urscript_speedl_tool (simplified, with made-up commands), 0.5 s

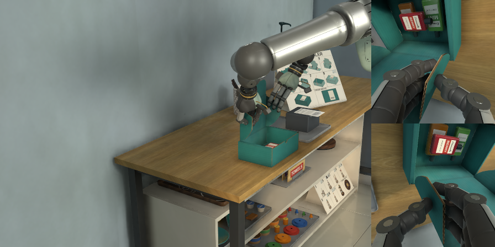R 340 553 1823, -52 84 -18, -33 -39 -86, 0, tips 0 -9 144, 23 7 147, 0 7 146, -23 6 147. L 208 553 1656, 5 84 55, -76 39 -52, 0, tips 0 9 144, 23 -3 147, 0 -6 147, -23 -9 146. Base. Camera 1473, -1 32 95, 100 4 0

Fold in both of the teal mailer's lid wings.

right: speedl(in_tool([0.041, 0.024, 0.024, 0.03, -0.67, 0.36]), a=5)
right: rq_move(255)
right: set_thumb([0.000, 0.000, 0.000])
right: set_index([0.000, 0.000, 0.000])
right: set_middle([0.000, 0.000, 0.000])
right: set_ring([0.000, -0.002, -0.001])
left: speedl(in_tool([0.045, -0.023, 0.023, -0.03, -0.66, -0.33]), a=5)
left: rq_move(255)
left: set_thumb([0.000, 0.003, 0.001])
left: set_index([0.000, 0.000, 0.000])
left: set_middle([0.000, 0.002, -0.001])
left: set_ring([0.000, 0.000, 0.000])
set_base([0.000, 0.000, 0.000])
